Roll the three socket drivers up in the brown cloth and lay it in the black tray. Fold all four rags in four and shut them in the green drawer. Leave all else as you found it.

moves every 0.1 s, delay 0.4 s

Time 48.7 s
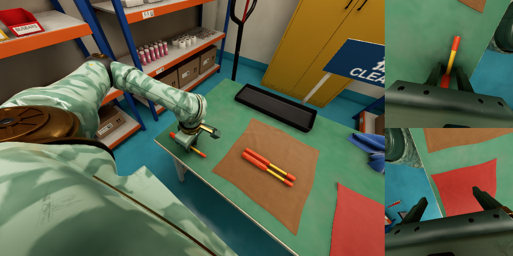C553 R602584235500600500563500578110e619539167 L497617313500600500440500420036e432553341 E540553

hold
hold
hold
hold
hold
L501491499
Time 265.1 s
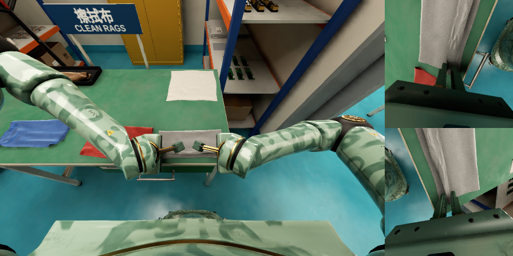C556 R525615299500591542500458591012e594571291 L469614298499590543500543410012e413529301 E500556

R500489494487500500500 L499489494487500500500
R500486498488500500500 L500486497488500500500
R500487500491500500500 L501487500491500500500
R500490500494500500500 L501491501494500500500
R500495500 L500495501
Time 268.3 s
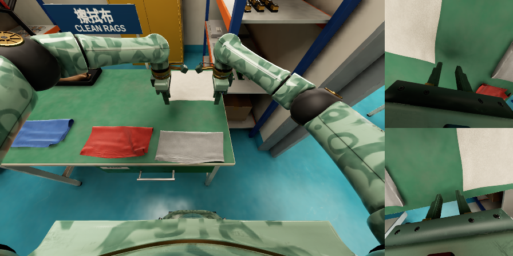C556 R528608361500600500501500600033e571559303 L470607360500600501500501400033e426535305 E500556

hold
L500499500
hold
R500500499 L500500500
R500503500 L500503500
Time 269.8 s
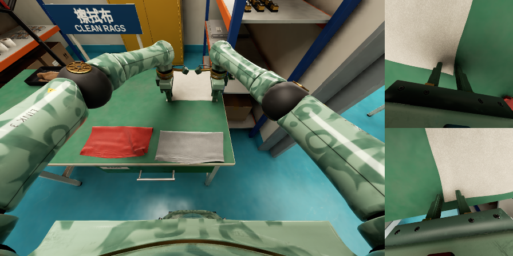C556 R528618372501600501500499600033e553556304 L470617371500600500500500400033e443547306 E500556

R500500499 L500501499
R500501499 L500502499
R500502499 L500502499
R500502500 L500502499
R500503500 L500503499
hold
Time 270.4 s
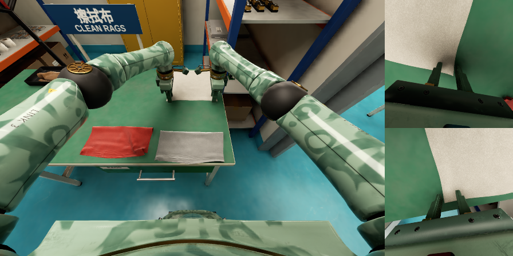C556 R528618372500600501500499600033e553556304 L470617371500600500500500400033e443547306 E500556

hold
R501503499499500500497 L500503500500500500497
R501502500
R500502501499500500495 L500503501499500500495
R500503502 L500502502
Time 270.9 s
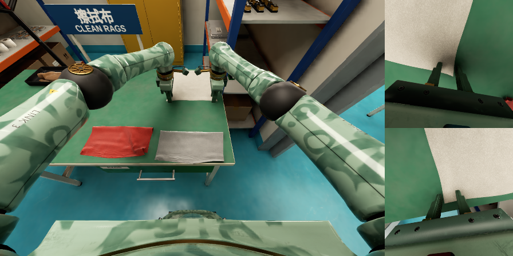C556 R528618373500600501500499600033e552556305 L470618372500600501500501400033e443548306 E500556

R500503502500500500496 L500502502499500500496
R501502502 L500503502
R501502502500500500496 L500503502500500500496
L500503502
R501502501499500500495 L499503502500500500495
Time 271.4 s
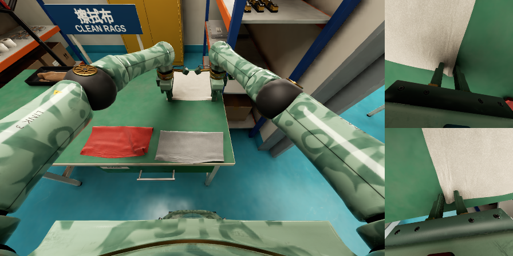C556 R528618374500600501500499600021e549555305 L470618373500600501500501400021e445548306 E500556

L500502502
L500502502
hold
hold
hold
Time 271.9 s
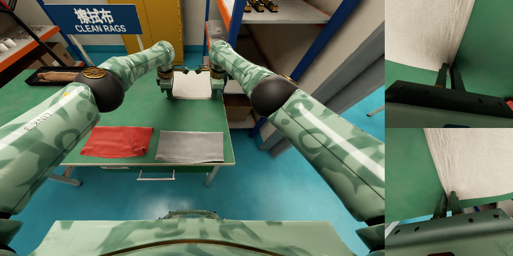C556 R528618374500600501500499600011e544552304 L470618374500600501500501400011e449549305 E500556

hold
hold
R499498496500500500494e522515503 L501498496500501500494
R499493492500500500494e538521502 L501494491500501500494
R500488486 L500488484
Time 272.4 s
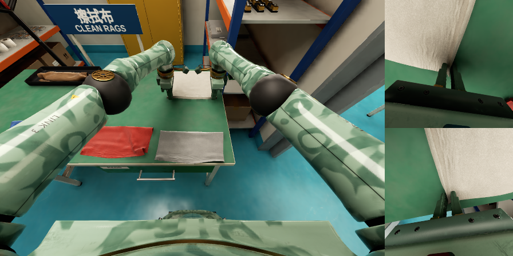C556 R528618374500600501500499600011e544551304 L470618374500600501500501400011e453550304 E500556

R499483476 L502483477500500499500
R499482471 L501482472
R500484470500499500500 L500485469
R501487469 L499487469
R501488468500500500500 L499487468500500499500
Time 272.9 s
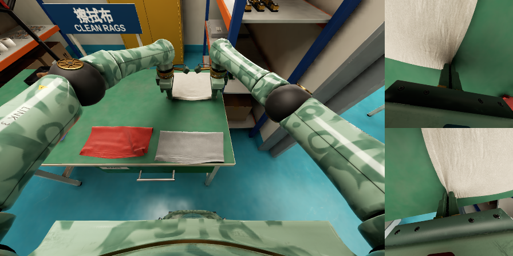C556 R527615370500600501500499600003e556558304 L471614369499600502499502400003e440545306 E500556

R501488467 L499487468
R501489467 L499489468500500500500
R501490468 L499489468e482483493
R501490468500500500500 L499489468
R501490468 L499489468
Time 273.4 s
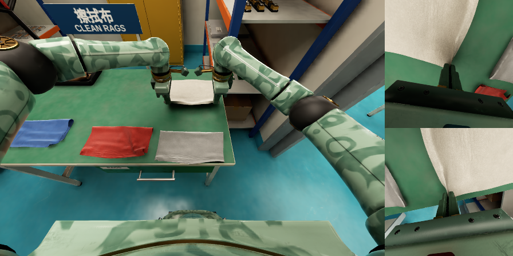C556 R527607354500600503500497600003e574564301 L471606353500600503499503400003e421536304 E500556

R501490469 L499490468
R500490469 L499491467
R500491468 L499491467
R500491468 L499491467
R501492468 L500491467
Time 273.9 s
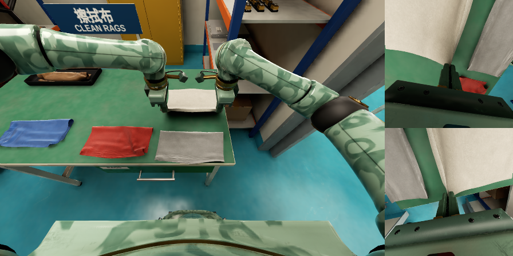C556 R527601337500600504500496600003e586562299 L470601336500600504499504400003e411527300 E500556

R501493473 L499493472
R501495480 L499496479
R501497489e502499499 L499498488
R500499495
hold
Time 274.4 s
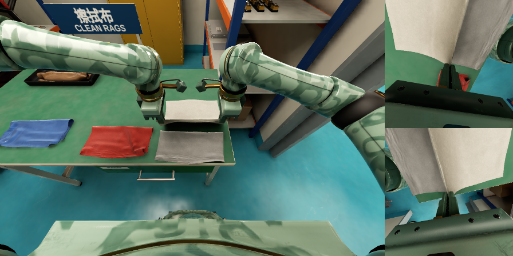C556 R527597320500600504500496600003e594557297 L470596319500600504499504400003e405522296 E500556

hold
R501499501 L500499500499500500500
R501496507498500500500 L500496505498500500500
R500493514497500500500 L500494512497500500500
R499493522496500500500 L500493521496499501500
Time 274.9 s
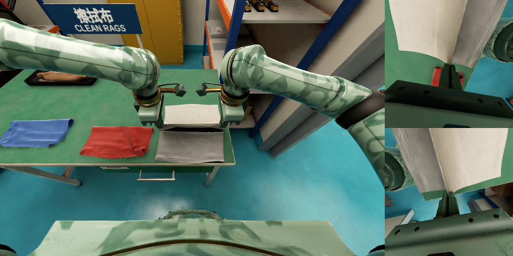C556 R527596316500600503500497600003e595556297 L470595315500600503499503400003e404520295 E500556

R499494529495500500500 L500494527495499501500
R500497531493500500500 L501497530494500500500
R500502531493500500500 L501502530493500500500
R500507530493500499500e478505507 L500507529493500500500
R499511529493500500500 L500511529493500500500
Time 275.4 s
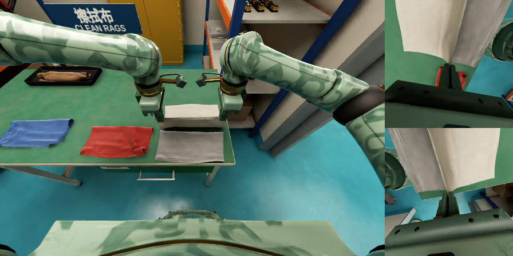C556 R527594323500600498500502600003e593554298 L470593322500600498500498400003e405520296 E500556

R499514528493500500500 L500515528493500500500
R500517527494500500500 L501517526493500501500
R500521524494500500500 L501520523494500501500
R499524521494500500500 L501523521494500500500
R499526519494500500500 L500526519495500500500
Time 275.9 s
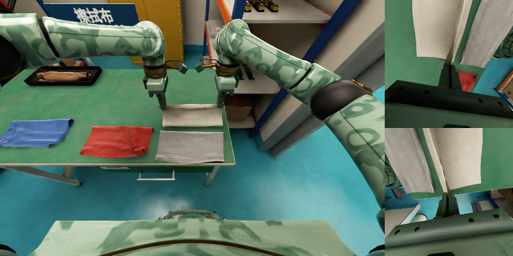C556 R527597340500599483500517599003e582554302 L470596338500599483500483401003e415526301 E500556

R499527516495500500500 L500527516496500500500
R499523510 L500523510497500500500e526528500
R500516506499500499500 L501516505e517523499
R500508503 L500508502500500501500
hold
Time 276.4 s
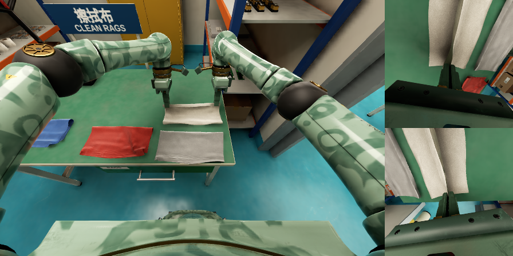C556 R527609352500596470500530596003e563556305 L470609350500596471500471404003e431539306 E500556

L500500500
hold
R500500499
hold
hold
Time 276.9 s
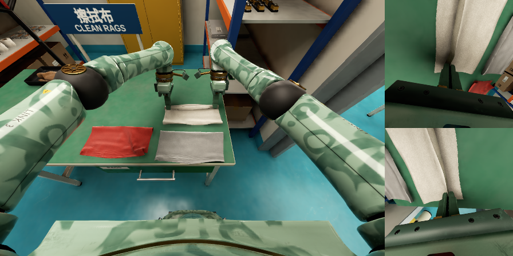C556 R527615355500595468500532595003e551556304 L470615352500595468500468405003e440548306 E500556

R500500500500500500509 L500500499500500500509
hold
R500499499
hold
hold
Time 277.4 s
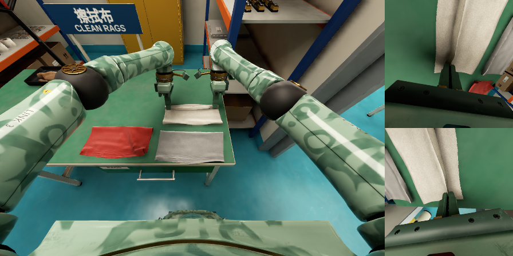C556 R527615355500595469500531595003e552556304 L470615352500595468500468405003e440548306 E500556

L500499500
hold
hold
L500499499
hold
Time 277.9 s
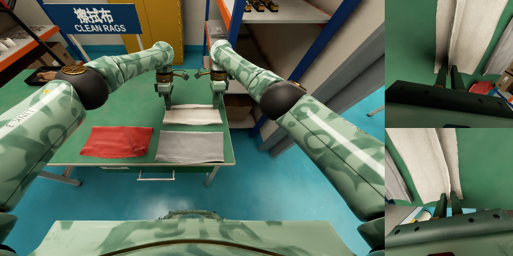C556 R527615355500595469500531595012e552556304 L470615352500595468500468405012e440548306 E500556

R500499500 L500499500501500500500
R500497502503500501500 L500497502503499500500
R499495505506500501500 L500494505506499500500
R500495511509500500500 L500494511509500500500
R500495515511500500504 L500494515511500499504
R500491512511500500500 L500491512512500499500
R500487506511500501503 L500487506511500500503
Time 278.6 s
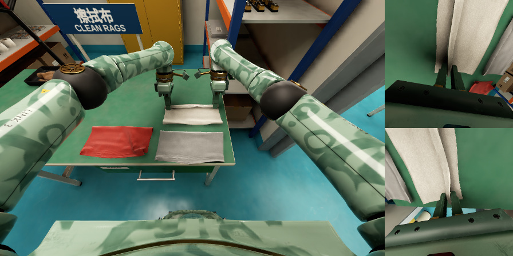C556 R527615355500595470500530595012e554556304 L470614353500595470500470405012e439547306 E500556

R500484501509500501500 L500483501509500500500
R501483499507500500500 L500483499507500500500
R500486499504500500500 L500486499504500500500
R500491498502500500500 L500491499502500500500
R500495499501500500500 L500495499
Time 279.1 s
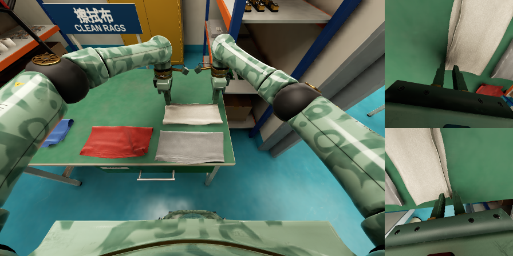C556 R527611361500599489500511599019e563558304 L470610358500599489500489401019e431543306 E500556

hold
hold
hold
R506497496501500500500 L503499498501496500504
R513495492502500500503 L507499496501492500509
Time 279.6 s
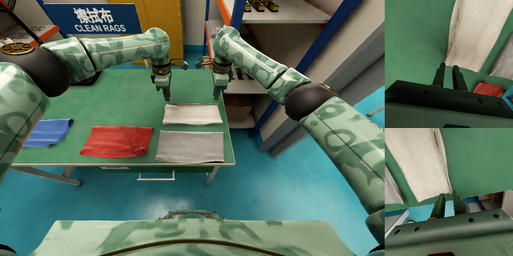C556 R527605361500600497500503600019e569557304 L470604358500600497500497400019e425538305 E500556

R521493488503500500500 L510499494501488500500
R525491485503500500500 L512499493500484500505
R526491484503500500500 L512499493500483500500e506492501
R525492483504500500500 L513499493501483500505
R525492482504500500500 L513500493501483500500
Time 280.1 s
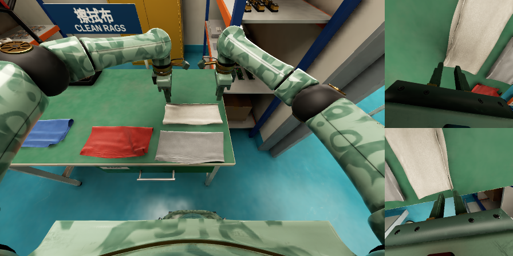C556 R531603359500600499500501600022e573557304 L472604357500600497509497400028e425538305 E500556

R525493482503500500500 L512499494501483500505
R525494482503500500500 L511499494500483500500
R525495481503500500503 L511500494500483500505
R524496480503500500500 L511500494501483500500
R524497480503500500500 L511499494501483500504
